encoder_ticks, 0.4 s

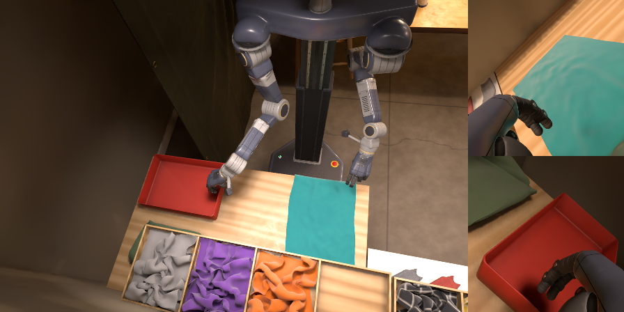R joints -49 16 69 83 -45 -70 68, 444 -343 143, 5 6 -100, 17 -98 -5, 34, tips 15 22 124, 23 71 125, 6 71 125, -10 40 66, -21 39 60. L joints 11 -38 8 103 44 -35 -58, 272 215 102, 7 -2 -100, -97 22 -8, 59, tips 15 -10 125, 24 -85 125, 6 -84 125, -10 -40 66, -22 -39 59. Torso joints 791. Base. Camera 860 39 1436, -40 -24 -88, -22 96 -16
1494,2233,2838,2992,1538,1248,2816,34,15,22,124,23,71,125,6,71,125,-10,40,66,-21,39,60,2171,1613,2135,3220,2545,1655,1390,59,15,-10,125,24,-85,125,6,-84,125,-10,-40,66,-22,-39,59,791,0,0,2048

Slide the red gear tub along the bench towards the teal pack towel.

1500,2270,2863,2975,1443,1200,2871,34,15,22,124,23,72,125,6,71,125,-10,40,67,-21,39,60,2171,1613,2135,3219,2546,1655,1389,59,15,-10,125,24,-85,126,6,-84,125,-10,-40,66,-22,-39,59,791,0,0,2048
